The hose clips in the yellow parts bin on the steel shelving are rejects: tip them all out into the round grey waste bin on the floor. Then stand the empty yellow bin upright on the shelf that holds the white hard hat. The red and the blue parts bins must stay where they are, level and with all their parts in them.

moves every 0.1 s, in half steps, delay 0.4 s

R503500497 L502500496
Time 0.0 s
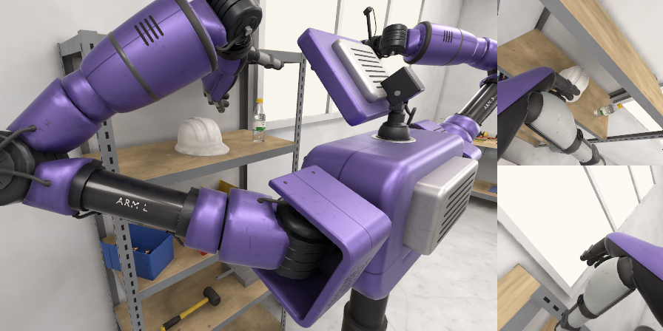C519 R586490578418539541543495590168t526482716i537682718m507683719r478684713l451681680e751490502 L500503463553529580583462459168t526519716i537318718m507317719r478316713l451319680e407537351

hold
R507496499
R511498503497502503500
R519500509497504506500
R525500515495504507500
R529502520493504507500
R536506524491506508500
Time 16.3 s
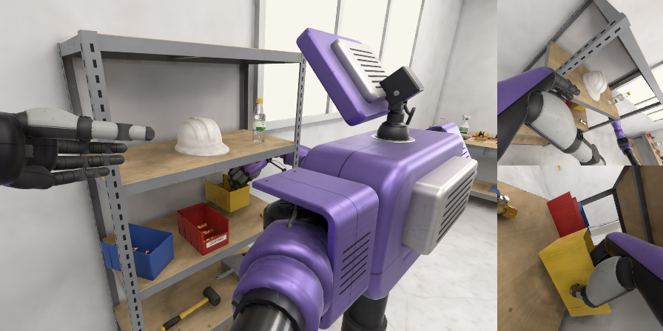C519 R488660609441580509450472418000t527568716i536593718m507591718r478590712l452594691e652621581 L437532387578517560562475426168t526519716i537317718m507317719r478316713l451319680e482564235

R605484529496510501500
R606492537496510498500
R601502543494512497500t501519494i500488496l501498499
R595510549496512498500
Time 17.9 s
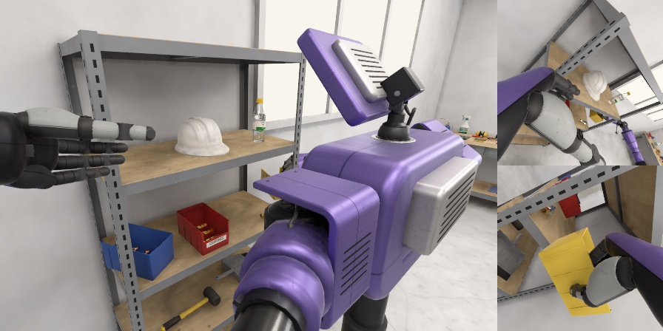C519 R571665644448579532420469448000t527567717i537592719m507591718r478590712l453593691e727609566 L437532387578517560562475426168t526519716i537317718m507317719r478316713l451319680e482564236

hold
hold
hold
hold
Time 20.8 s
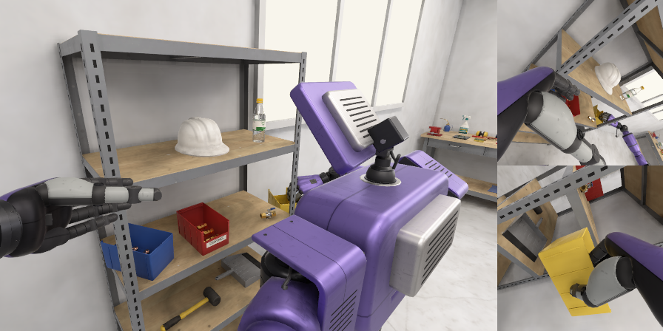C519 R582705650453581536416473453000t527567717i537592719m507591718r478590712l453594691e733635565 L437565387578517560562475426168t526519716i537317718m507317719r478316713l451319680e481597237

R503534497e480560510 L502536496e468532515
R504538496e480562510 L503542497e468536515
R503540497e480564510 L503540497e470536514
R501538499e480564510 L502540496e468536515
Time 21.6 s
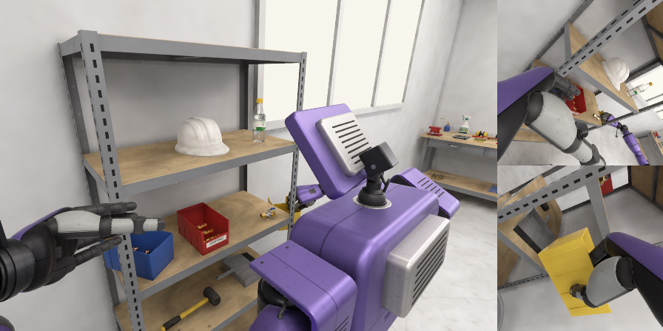C519 R581723650453581537416473453000t527567717i537592719m507591718r478590712l452593691e733651565 L437582387578517560562475426168t526519716i537317718m507317719r478316713l451319680e481615238

R503532497e480558510 L503536497e471530516
R504530499e481558512 L503536497e471530516
R504538499m500496498l501499500e481560512 L502542496e471536516
R501540499e481562512 L502544496e471538516
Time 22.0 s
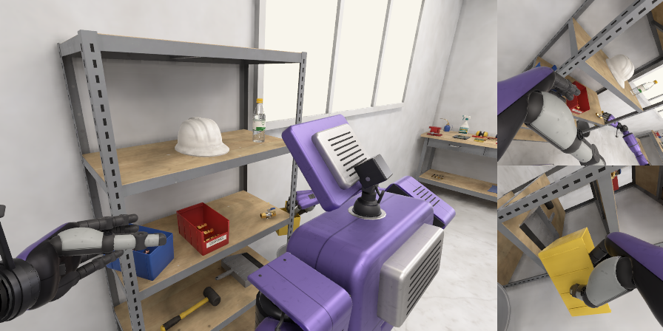C519 R582732650454581536416473453000t527567717i537592719m507591718r478590712l452593691e733659566 L436591387578517560562475426168t526519716i537317718m507317719r478316713l451319680e481625238

R501538499e481564512 L503542497e471538516
R501536499e482562510 L503540497e469540517
R503534497e482560510 L502538496e468540515
R503528497e484556509 L502532496e468534515
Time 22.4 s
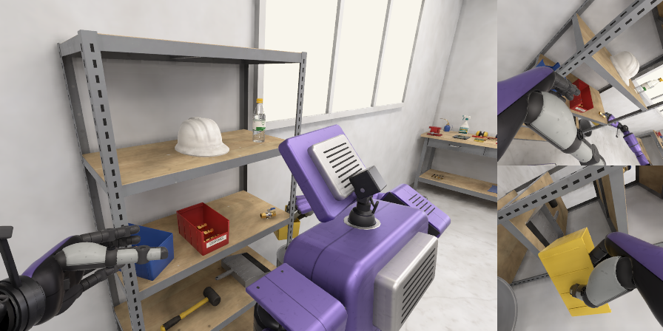C519 R582741650454581536416473453000t527567717i537592719m507591718r478590712l453594691e733667567 L436600387578517560563475426168t526519716i537317718m507317719r478316713l451319680e482634239

R503518500e485550511 L503524494e468528515
R503512497500500503500e482544510 L503516494e470520514
R503506497e483534508 L502508496e470510514
R501496499e481526509
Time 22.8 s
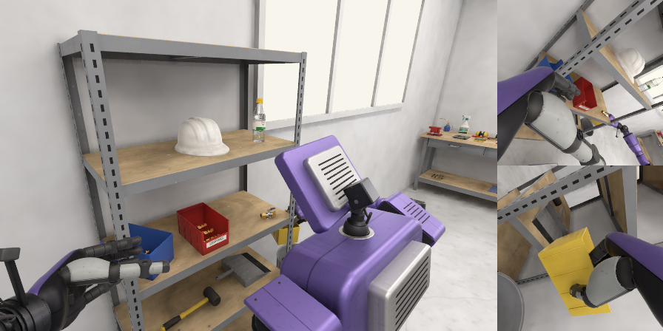C519 R581750650453581536416473453000t527567717i537592719m507591718r478590712l453594691e734675567 L436609387578517560563475426168t526519716i537317718m507317719r478316713l451319680e482644240

R503496497e481522509
Re480528507
hold
hold
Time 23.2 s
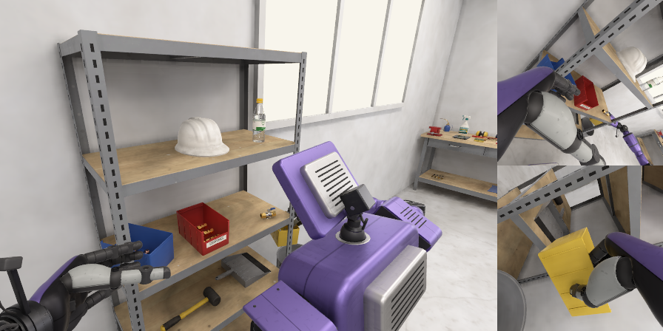C519 R581752650453580537416473453000t527567717i537592719m507591718r478590712l453594691e734679568 L437612387578517560562475426168t526519716i537318718m507317719r478316713l451319680e481651241

R501504501493502501500
R500510506483506502500
R498518510474508502500
R499522511469510501500
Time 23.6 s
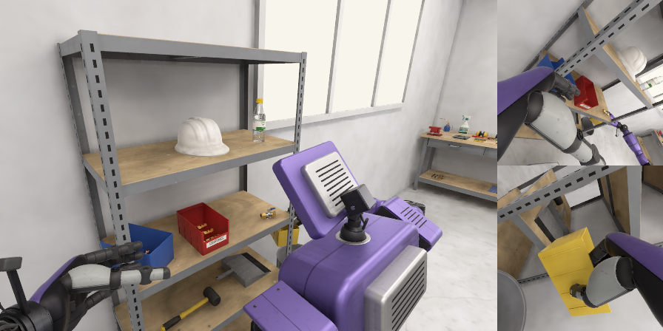C519 R581752650453580537416473453000t527567717i537592719m507591718r478590712l453594691e734679568 L437612387578517560562475426168t526519716i537317718m507317719r478316713l451319680e481651241

R507522510466514498500
R514520506466514498500
R520516504468514497500
R524514500468516494500
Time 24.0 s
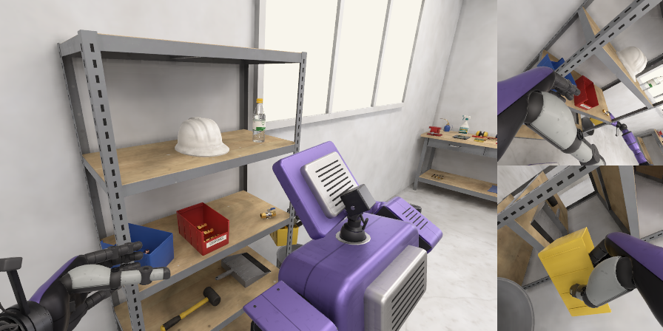C519 R581756651455585526414467461000t527567717i537592719m507591718r478590712l453594691e731683570 L437612387578517560562475426168t526519716i537317718m507317719r478316713l451319680e481651241

R528512499469516493500
R530508497471516494500
R530506497469516496500
R531506496468516494500
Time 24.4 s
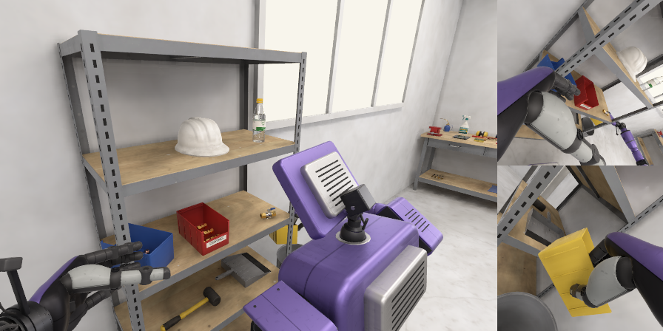C519 R584762651460591505410461479000t527567717i537592719m507590718r478589712l453593691e724688573 L437612387578517560562475426168t526519716i537317718m507317719r478316713l451319680e481651241

R530506494468516494500
R529504496469516496500i498486494m501496498l499499500
R529504496469514496500
R527506494469514496500
